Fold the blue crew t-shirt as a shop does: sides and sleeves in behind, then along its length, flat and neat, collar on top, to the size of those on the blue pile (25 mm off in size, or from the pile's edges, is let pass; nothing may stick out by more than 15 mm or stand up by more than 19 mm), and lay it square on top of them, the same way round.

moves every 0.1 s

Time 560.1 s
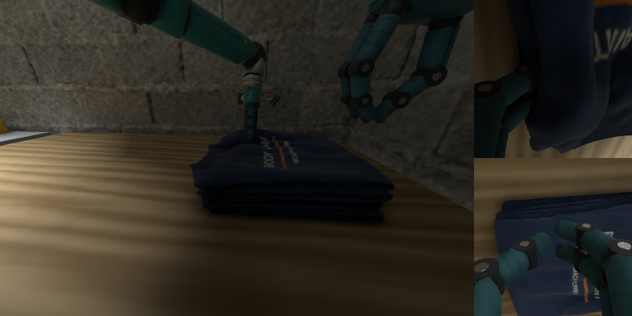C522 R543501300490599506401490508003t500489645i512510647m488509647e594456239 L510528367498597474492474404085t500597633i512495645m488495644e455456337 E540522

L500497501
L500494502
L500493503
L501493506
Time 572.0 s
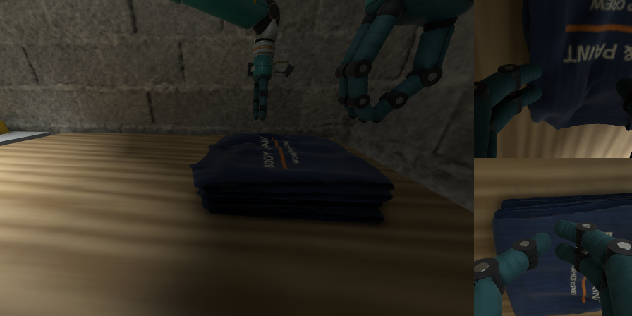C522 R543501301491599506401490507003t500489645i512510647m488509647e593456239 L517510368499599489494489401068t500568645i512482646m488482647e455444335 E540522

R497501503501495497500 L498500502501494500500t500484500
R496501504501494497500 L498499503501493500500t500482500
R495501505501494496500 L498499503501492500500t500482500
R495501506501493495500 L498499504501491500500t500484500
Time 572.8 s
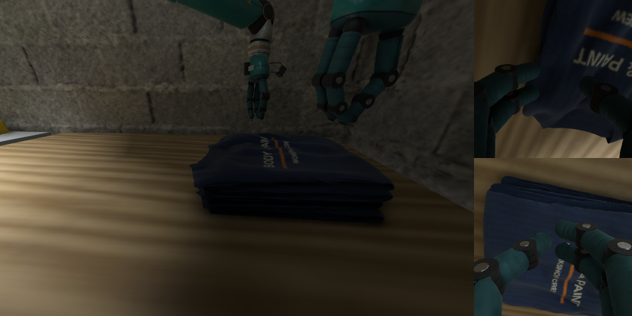C522 R538502306504600508402505483003t500489645i512510647m488509647e586454245 L515510371501600491522491403034t500531646i512480646m488480647e453444335 E540522

R492502509502488493500 L497500504501487501500
R492502510502488493500 L498500503501486500500t500495498i500504499m500505498
R492502510502488492500 L497500503501486500500t500497500i500499500m500500499
R491502510502487492500 L497500503501486500500t500496499i500503499m500503499
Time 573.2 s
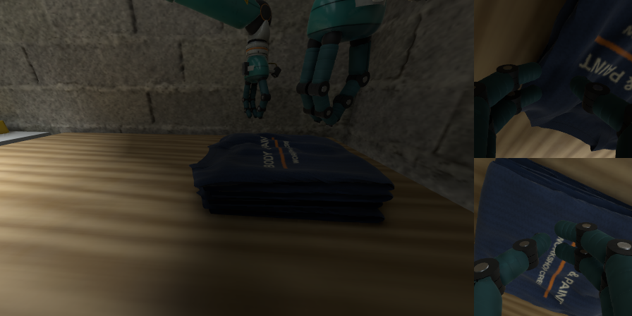C522 R535503310513598512408517465003t500489645i512510647m488509647e579453249 L514510373502600493542493410025t500524645i512481646m488482646e452444335 E540522

R490502512502486492500 L497499503502486500500t500490497i500506498m500505498
R491503512502486492500 L497499503502485500500t500498501i500499501m500498501e498493499
R491503512502486491500 L498500502501485500500t500499500i500500501m500500501
R491503513502485491500 L498500501500486501500t500503502i500495502m500495502
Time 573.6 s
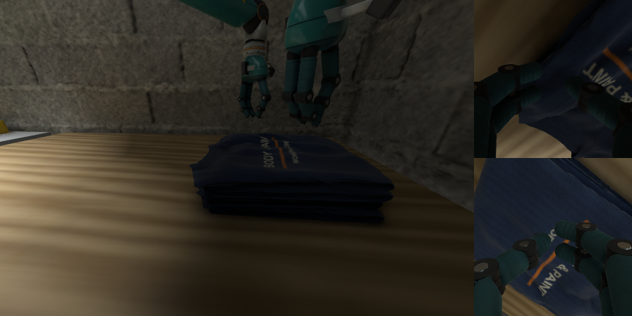C522 R531504316523596518420529447003t500489645i512510647m488509647e572451253 L513510374503600495561494421020t500520645i512482646m488482646e451442335 E540522

R490503513503485493500 L497501500498487501500t500502501
R491503513504485494500 L498502500497487501500m500498500
R491503513504485496500 L498503501496488502500i500499500
R492502513505484497500 L498503501495488502500
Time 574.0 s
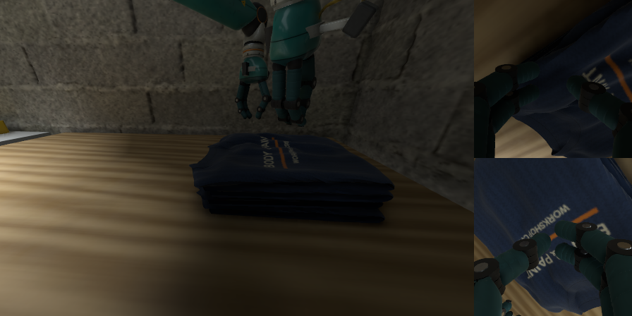C522 R527505322525593528437538432003t500489645i512510647m488509647e568451255 L512510374502600491575492434024t500521646i512480647m488480647e452442335 E540522

R493502512505484498500 L498505501495488501500
R493502512505485498500e502499499 L498506501496489501500
R493503513505485498500e501499500 L498506500496490501500
R493502514505484498500 L498505500497490502500
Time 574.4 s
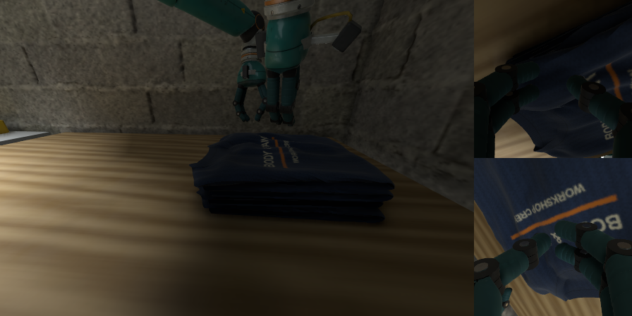C522 R525506327521590539453544424003t500489645i512510647m488509647e568451255 L511512374502599485584490447024t500521646i512480647m488480646e453445335 E540522

R493502514505485498500 L499505500497491501500
R493503514505485498500 L499505501497492501500
R493504515505485498500 L499505501497493501500
R493503515505486498500 L499504500498494501500
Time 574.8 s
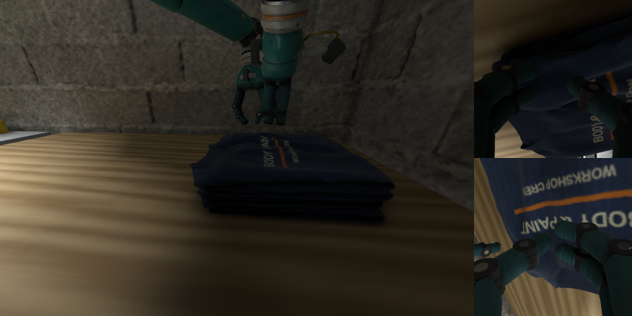C522 R521507335513585550476552418003t500489645i512510647m488509647e569453255 L510514374503598481591489459024t500521646i512480647m488480646e455446336 E540522

R492503516505486498500 L499503500498495501500
R491503517504487498500 L499503500499496500500
R491504518503490499500 L500502500499497500500
R491504519503493499500 L500501500
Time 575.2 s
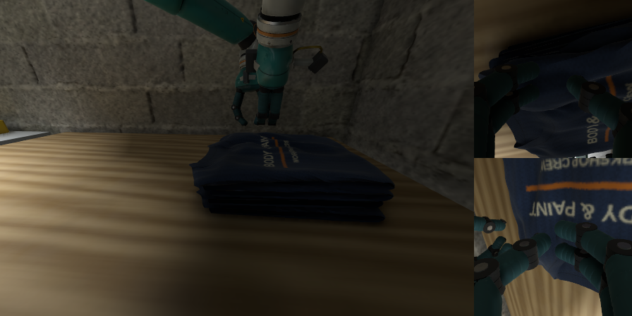C522 R518508342506583556490556418003t500489645i512510647m488509647e566455256 L510515374503598479593489464024t500521646i512480647m488480646e455447336 E540522

R491504520 L500501500
R490504521
R489505522
R489505523
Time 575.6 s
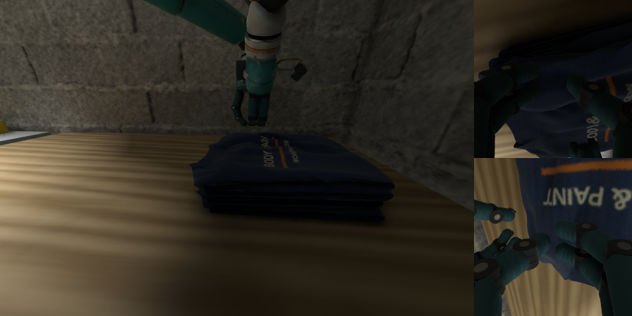C522 R513511352505582557493557418003t500489645i512510647m488509647e557458259 L510516374503598479593489465024t500521646i512480647m488480646e455448336 E540522

R491505522
R491504520
R492504518
R493504516500499500500
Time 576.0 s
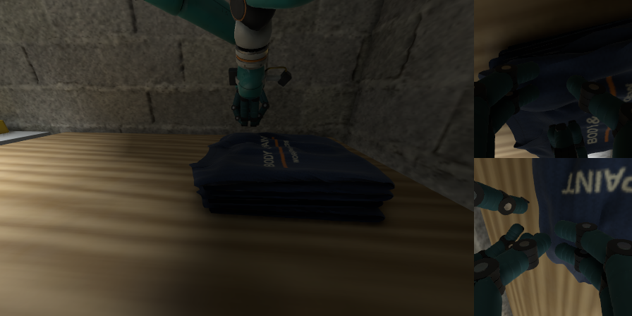C522 R510513360505582557493557418003t500489645i512510647m488509647e544461261 L510516374503598479593489465024t500521646i512480647m488480646e455448336 E540522

R494503514
R495503510
R497502507
R498501504
